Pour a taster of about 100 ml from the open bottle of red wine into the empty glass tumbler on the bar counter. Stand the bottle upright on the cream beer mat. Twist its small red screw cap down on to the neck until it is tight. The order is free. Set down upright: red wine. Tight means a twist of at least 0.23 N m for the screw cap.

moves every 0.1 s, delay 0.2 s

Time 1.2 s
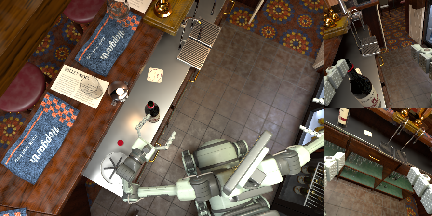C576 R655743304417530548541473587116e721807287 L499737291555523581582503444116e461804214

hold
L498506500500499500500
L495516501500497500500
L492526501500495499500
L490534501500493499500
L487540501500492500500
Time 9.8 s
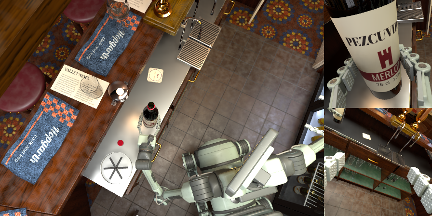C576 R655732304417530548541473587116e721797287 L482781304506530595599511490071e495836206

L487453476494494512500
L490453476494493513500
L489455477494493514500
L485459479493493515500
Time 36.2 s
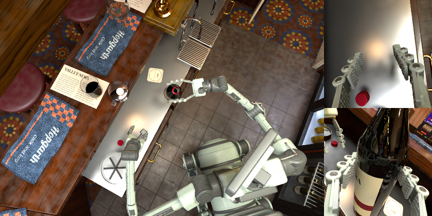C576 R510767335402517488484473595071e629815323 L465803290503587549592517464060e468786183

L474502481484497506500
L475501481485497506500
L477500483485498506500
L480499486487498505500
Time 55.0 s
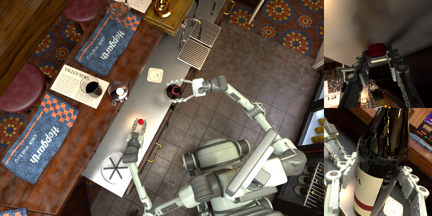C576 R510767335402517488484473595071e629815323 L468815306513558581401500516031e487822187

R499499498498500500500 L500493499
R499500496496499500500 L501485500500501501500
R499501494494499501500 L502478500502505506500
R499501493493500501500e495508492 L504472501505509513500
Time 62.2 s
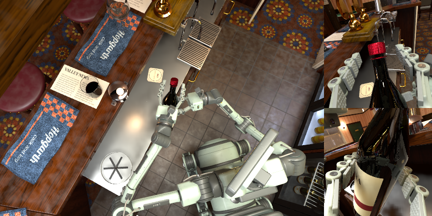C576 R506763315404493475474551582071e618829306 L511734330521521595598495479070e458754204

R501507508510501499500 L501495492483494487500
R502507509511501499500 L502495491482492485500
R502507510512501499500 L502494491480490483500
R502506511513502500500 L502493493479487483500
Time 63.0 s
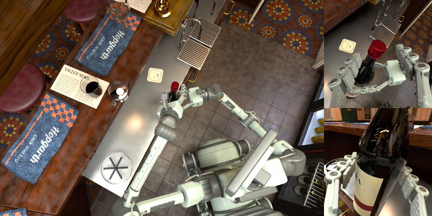C576 R507770323403505478479517596071e624825313 L512729324514565575582450527070e469722207

R503502512513502499500 L503498500481474485500
R503500512513501499500 L503500501483473486500
R503500511513501499500 L503501501484472488500
R503499510512501499500e502495505 L502502501485472490500e521478522
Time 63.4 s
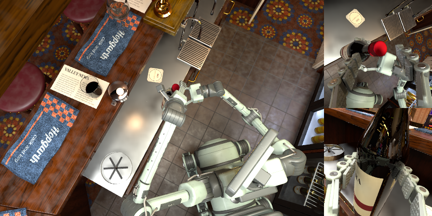C576 R508771329402511482481497598071e627821317 L514728323505582557551449570070e481704213

R503498510510501500500e501495504 L502503501487472492500e509491527
R502497509510501500500 L501504501489473493500e503497528
R502497507509501499500 L501504501491474494500e501499524
R502497506507501499500 L501504500493476495488e500500521
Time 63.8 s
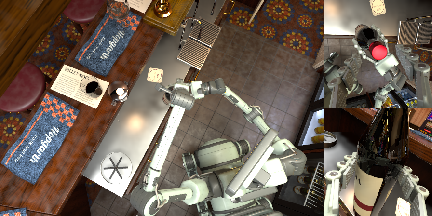C576 R509771333402515486483480597071e628819320 L514729324497592538508462592070e488698224

R502498505506501500500 L500504499495479496500e499503517
R501498503504501500500 L500503500497483497480e499503512
L500502500499487497500e497503508
R500497500501500501500 L501501500500491497500e495504505
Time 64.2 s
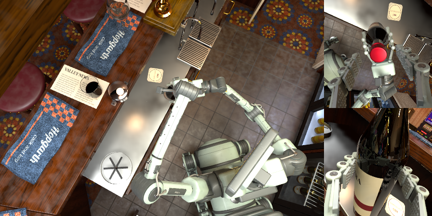C576 R510771335402517489484472595071e629817321 L515731324492596528476471592070e488699232

hold
L500500500500499500500
R501498499501500500500 L500499499
R501498499
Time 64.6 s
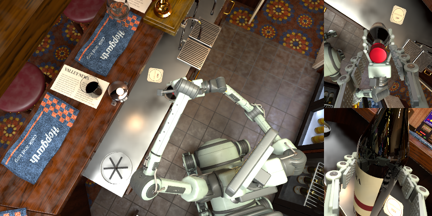C576 R510771336402517489484471595071e629817321 L515732324492596527467471590050e486700234

hold
hold
L500499499500500500460
L500498499500500500460
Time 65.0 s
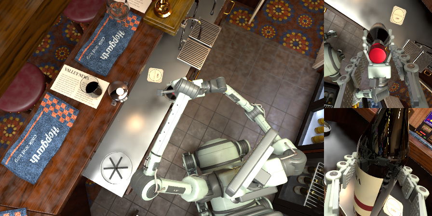C576 R510771335402517489484471594071e630817321 L515732324492596527467471590050e487700234

L500498500501500500460
hold
L500500499500500500460
L500500499500500500465
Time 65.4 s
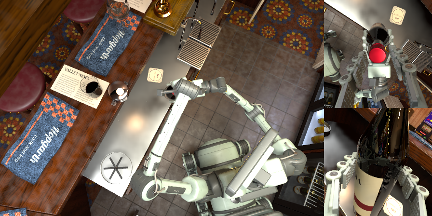C576 R510771335402517489484471594071e630817321 L514731324492596528467471590035e486700233

hold
hold
L500500500499513504500
L500500500497528508500e494506506
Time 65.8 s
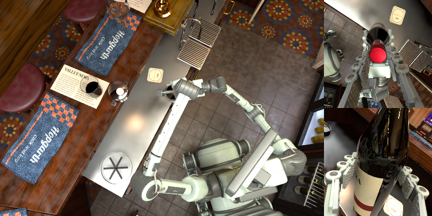C576 R510771336402517489484471594071e630817321 L514731324492596528467471590031e486700233

L500500500496539511500
L500501500496547514500e491510508
L500501499496550515500
L500501500495550515500
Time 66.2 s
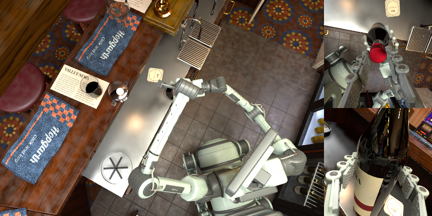C576 R510771336402517489484472595071e629817321 L514731324492596528515473595031e484702235

L500500500495551515500e494509510
L500500500495551515500
R501498500502500500500 L499501500495551515500e495508510
L499500500495551516500
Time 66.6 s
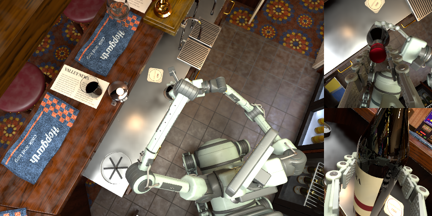C576 R510771336402517489484472595071e629817321 L514731324493595529588492548031e480707239

R501498499502500500500 L500500500495550516500e496506509
L500500500495550516500
L500501501495551516500e497507509
L500501501496551516500
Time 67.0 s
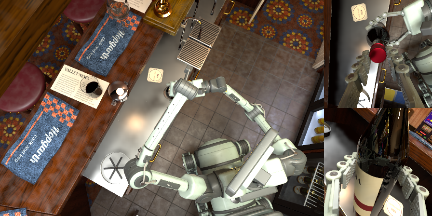C576 R510771336402517489484471595071e629817321 L514731324493596528597512481031e478710241

L500500501496550515500
R500498499 L500500501496551515500
L500500501496551515500
L501500500496551515500
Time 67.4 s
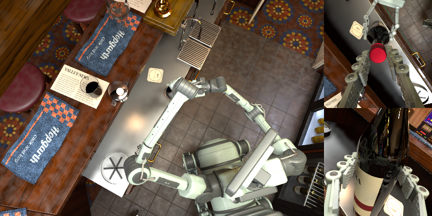C576 R510771336402517489484472595071e629817321 L514732324493596528542528414031e477712245

L501500500496551515500e502497499
L501500500495551515500
L501500500495549515500
L501501500495546514500e502497500
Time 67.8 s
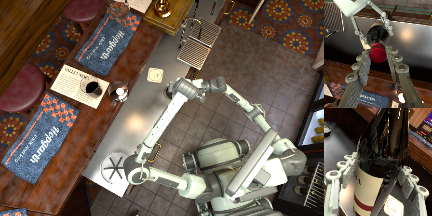C576 R510771336402517489484472595071e629817321 L514732325493596528472525407031e477713245

L501501500496541513500
L501500499496536511500
L500500500496530509500
L500501500497524508500
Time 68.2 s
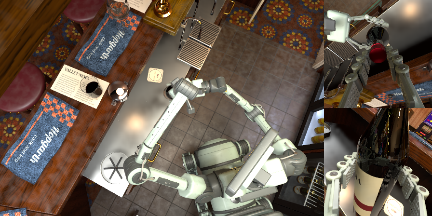C576 R510771335402516489484472595071e629817321 L515732325492596528413508451031e477713245

L501500500498518507500e503496497
R501498499 L501500499499514505500
L501500499499509503500
L500500500
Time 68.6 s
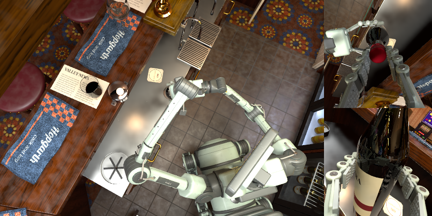C576 R510771336402516490486471595071e630818321 L515732325492596528403498478031e477712244

hold
hold
L500500500500501501529
hold
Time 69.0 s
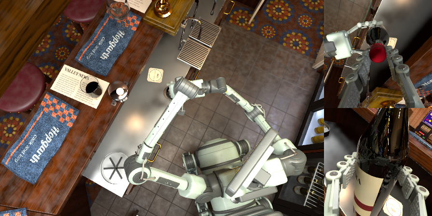C576 R510771336402516490485471595071e630818321 L514732325492596527402498480031e477712245

hold
hold
hold
hold
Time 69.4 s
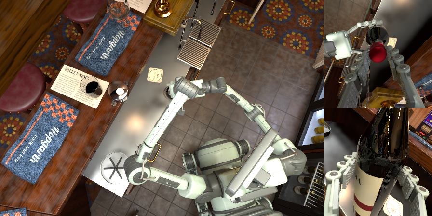C576 R510771335402517489484470594071e629817321 L514732325492596527402497481043e477712245

hold
hold
L501498499
L501488496
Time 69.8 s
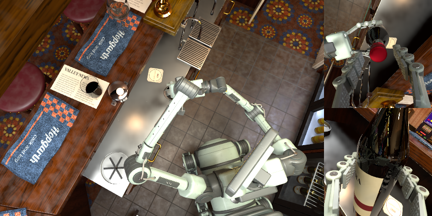C576 R510771335402517489484470594071e630817321 L514732325492596527402497481060e477712245

R501498500500500500500 L499479491
L489479483e501494484
L476485476e495498474
R499499499 L468491473e491503469
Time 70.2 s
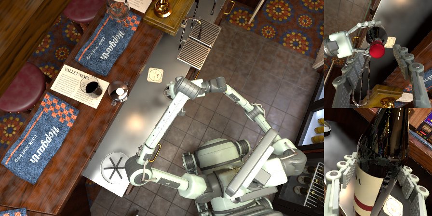C576 R510771336402517489484471594071e630817321 L514726322492596527402497481060e479710244

R499499501 L467496474e490506469
R496501510498502500500 L470498477e493505471
R491503520496504500500 L475498480e495504476
R486506529494505499500 L481498485e497503482
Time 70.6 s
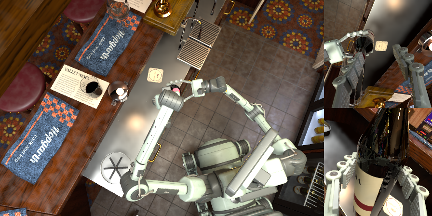C576 R510771336402517489484471595071e629817321 L500723311492596528402497481060e475711231

R483508537493506499500 L486499489e499501486
R482509542492507499500 L492499494e500500491
R481509543491508498500
R482509540492507498500
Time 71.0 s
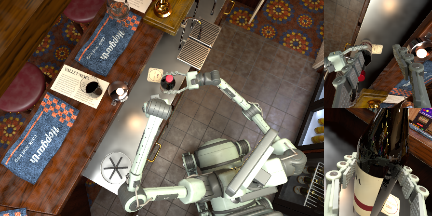C576 R502775353402518496493483598071e623813322 L492722305492596528402497481060e474712222

R484507537493507499500
R487506531494506499500
R490505525495505499500 L501500499
R492503519496504499500
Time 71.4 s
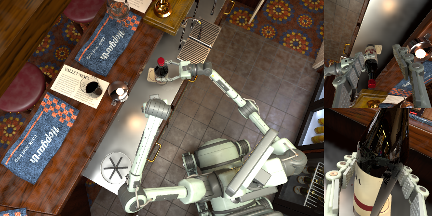C576 R495779368402520502501494600071e617808323 L492722305492596527402497481060e474712222

R494501513497503499500
R497499507499502500500
R500499502
hold
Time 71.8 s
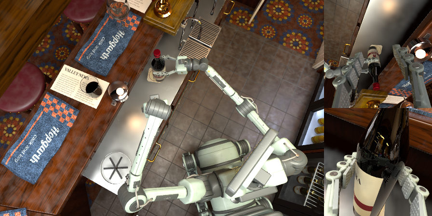C576 R491781376402521506506500600071e612802324 L492722305492596527402497481060e474712222

hold
hold
hold
R501497499
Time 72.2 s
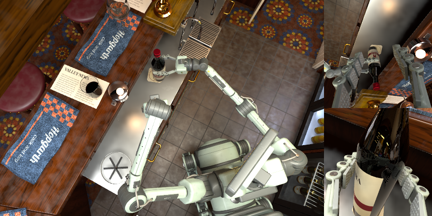C576 R491781376402521506506500600071e612802324 L492722305492596527402497481060e474712222

hold
hold
hold
R496503502
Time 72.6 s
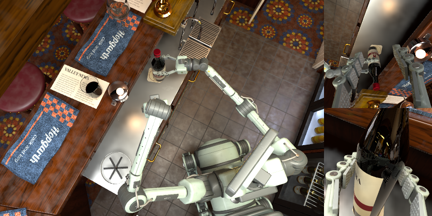C576 R492781376402521506506500600071e613802324 L492722305492596527402497481060e474712222

R492507504
R493507503
R498505501
hold
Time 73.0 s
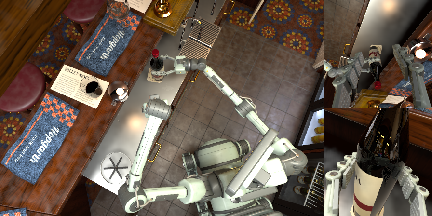C576 R489784377402521506506500600071e610802323 L492722305492596527402497481060e474712222

hold
R500500500
hold
hold
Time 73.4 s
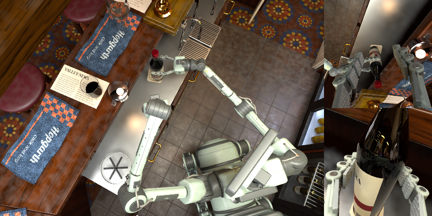C576 R489785377402521506506500600071e610802323 L492722305492596527402497481060e474712222

R500497500
R500495500
R499494499
R497494498500500501500
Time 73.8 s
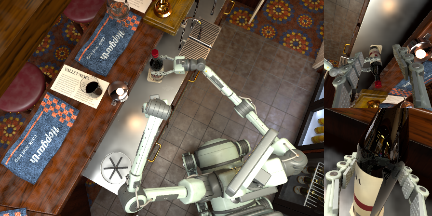C576 R489784378402521506506500600071e610801323 L492722305492596527402497481060e474712222

R497497498499500502500
R497500499
R499502500500500501500
R500502499
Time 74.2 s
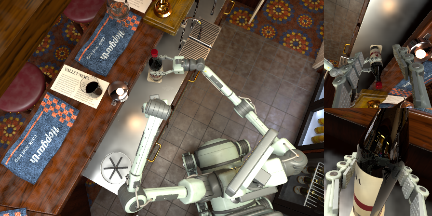C576 R487784377402519506506501600071e609801323 L492722305492596527402497481060e474712222

R501501499
hold
hold
R500501500500500500523
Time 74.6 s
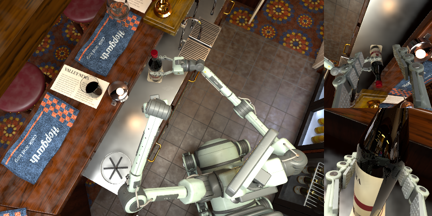C576 R487785377402519506506500600071e609802323 L492722305492596527402497481060e474712222

hold
hold
hold
hold
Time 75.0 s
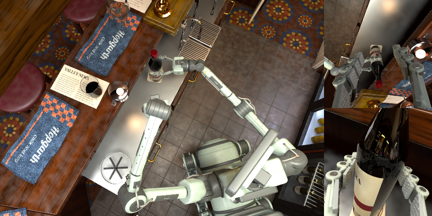C576 R487785377402519506506500600072e609802323 L492722305492596527402497481060e474712222

hold
hold
hold
R505500500500500500522e501504499
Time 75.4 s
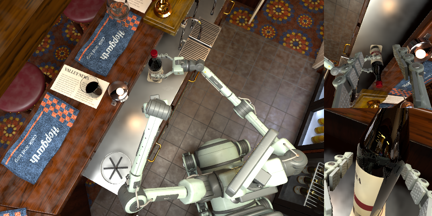C576 R487785377402519506506500600095e609802323 L492722305492596527402497481060e474712222

R513498500
R521497499
R527496498
R529495498
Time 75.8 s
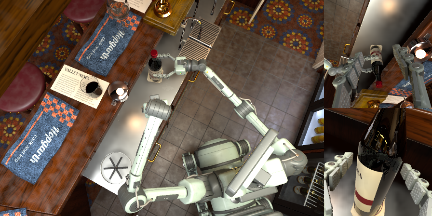C576 R491784377402519506506500600095e611804322 L492722305492596527402497481060e474712222

R528495499
R524495499
R520497499
R514497500
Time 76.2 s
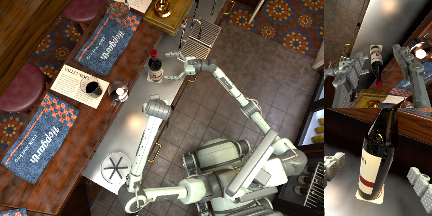C576 R504782376402519506506500600116e621809324 L492722305492596527402497481060e474712222

R506499500
hold
hold
hold
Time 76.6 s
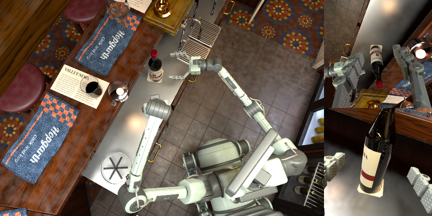C576 R509781376402519506506500600116e626811324 L492722305492596527402497481060e474712222

hold
hold
hold
hold
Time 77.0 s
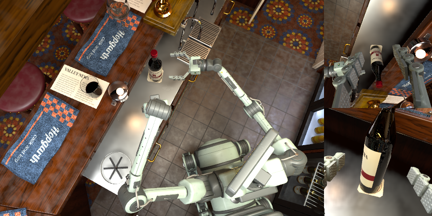C576 R509781376402519506506500600116e626811324 L492722305492596527402497481060e474712222

hold
hold
hold
hold
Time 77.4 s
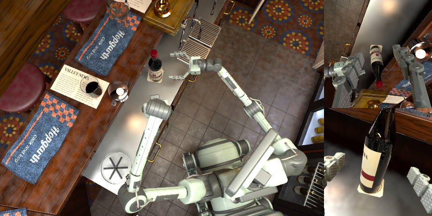C576 R509781376402519506506500600116e626811324 L492722305492596527402497481060e474712222

hold
hold
hold
hold
